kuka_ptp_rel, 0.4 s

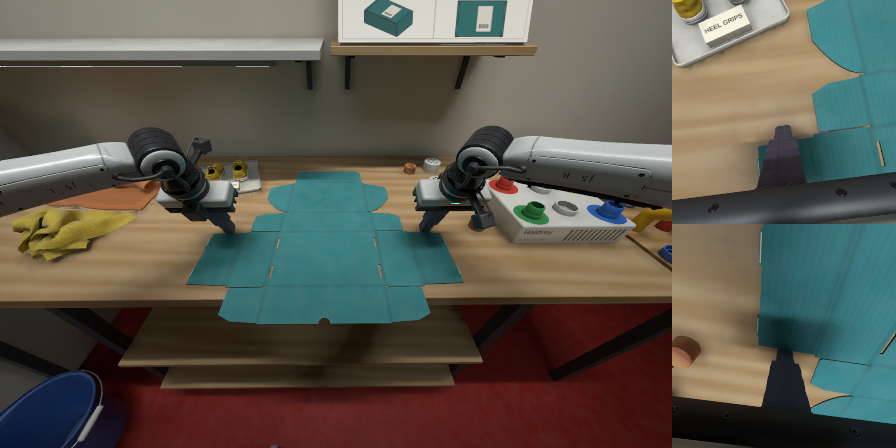R joints 101 31 -107 86 -96 64 49, 611 -149 816, 37 6 -93, -15 99 0, 0. L joints 93 63 -95 106 -107 74 54, 539 336 816, 37 6 -93, 15 -99 0, 0. Torso joints 236. Base. Head 8 42. Camera 153 12 1212, 74 10 -67, 14 -99 0

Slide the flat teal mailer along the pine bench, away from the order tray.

R: PTP_REL {A1 1.59, A2 3.71, A3 0.57, A4 7.99, A5 4.68, A6 6.80, A7 2.02}
L: PTP_REL {A1 0.39, A2 3.63, A3 1.31, A4 6.99, A5 5.97, A6 6.68, A7 1.73}
